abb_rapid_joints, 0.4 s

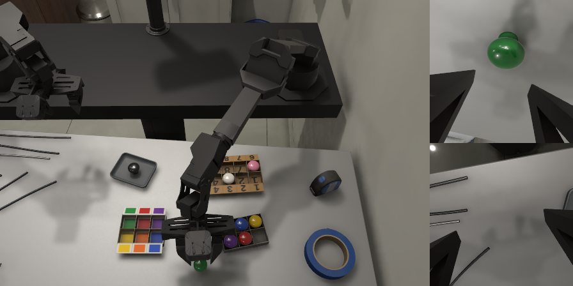R joints 49 8 97 2 75 48, 313 -172 168, -3 2 -100, -1 100 2, 66. L joints 32 55 44 -20 57 43, 651 170 57, 50 3 -87, -6 100 0, 42. Camera 865 195 805, -58 1 -82, 1 100 0
T_ROB_R: MoveAbsJ [48.7,8.3,96.6,1.8,75.4,47.9], vmax, fine, tool0;
T_ROB_R: g_MoveTo 66.0;
T_ROB_L: MoveAbsJ [32.0,55.3,43.9,-20.2,57.2,42.9], vmax, fine, tool0;
T_ROB_L: g_MoveTo 42.5;

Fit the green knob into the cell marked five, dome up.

T_ROB_L: MoveAbsJ [31.9,55.9,43.3,-20.0,56.8,42.7], vmax, fine, tool0;
T_ROB_L: g_MoveTo 42.3;
